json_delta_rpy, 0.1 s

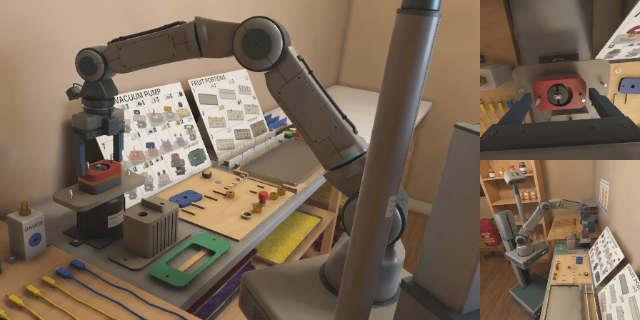R 475 440 176, 0 0 -100, 56 -83 0, 100. Base. Camera -482 594 563, 82 -44 -35, -44 -89 9

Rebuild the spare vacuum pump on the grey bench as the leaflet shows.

{"arm": {"position": {"x": 0.6, "y": -1.9, "z": 15.0}}}
